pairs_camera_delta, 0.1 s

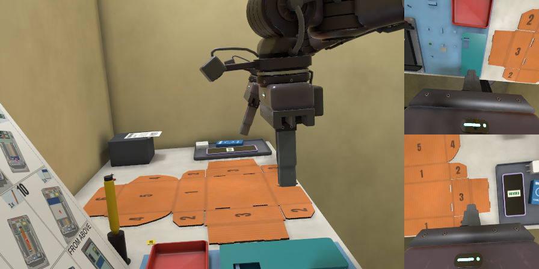R 107 -11 985, -30 94 19, 1 -19 98, 0. L 109 54 506, 8 98 18, 1 -18 98, 0. Base. Camera 278, -8 -98 -19

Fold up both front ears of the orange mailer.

R: position x=+14 y=+3 z=+7 rotation rx=+0.0 ry=-0.7 rz=+3.6 | L: position x=+17 y=+4 z=+54 rotation rx=+0.3 ry=+0.0 rz=+0.0 grip=+1 | base forward=+0 left=+0 turn_left=+0.0
